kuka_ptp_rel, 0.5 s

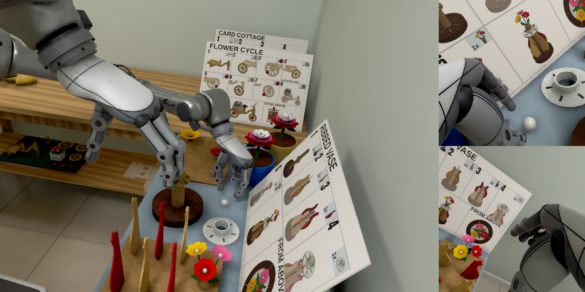R joints 100 40 -65 91 -109 90 -109, 627 17 329, 0 0 -100, 100 0 0, 104, tips 9 -10 133, 25 112 135, 7 113 135, -11 113 131. L joints 38 55 -31 90 69 -59 18, 723 348 42, -7 -25 -97, -97 26 0, 17, tips 15 -27 134, 16 -74 135, 7 -47 81, -11 -43 71. Torso joints 655. Camera 809 -321 594, -15 84 -53, 97 24 9

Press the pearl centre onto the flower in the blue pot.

R: PTP_REL {A1 -0.01, A2 -0.02, A3 -0.01, A4 -0.07, A5 0.00, A6 -0.02, A7 -0.05}
L: PTP_REL {A1 -0.15, A2 -0.47, A3 -0.28, A4 0.27, A5 -0.77, A6 0.18, A7 0.61}
L: GRIP(12.1)
L: SET_thumb({thumb_x 0.3, thumb_y -0.3, thumb_z 0.7})
L: SET_index({index_x 0.9, index_y 0.5, index_z 0.7})
L: SET_middle({middle_x -0.1, middle_y -0.4, middle_z 0.6})
L: SET_ring({ring_x 0.0, ring_y -0.5, ring_z 0.6})
